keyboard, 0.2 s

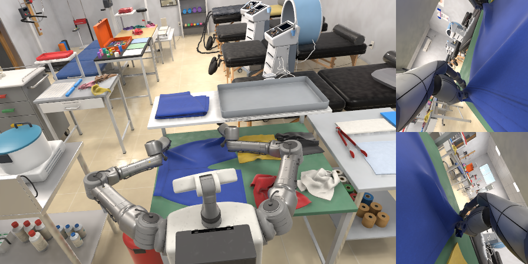R 84 987 1343, 25 84 48, -56 -28 78, 0, tips 18 48 132, 24 64 134, 4 54 136, -11 54 131. L -312 988 1254, -27 85 45, -55 25 -80, 0, tips 18 -44 134, 25 -59 135, 4 -54 136, -11 -52 132. Base. Camera 1028, -6 57 82, 99 10 0

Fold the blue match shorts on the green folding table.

R> d1 r11 s12 i3 e1 j1 L> r9 s7 i2 l1 thumb -2 13 8 index 1 -7 4 middle 1 -5 3
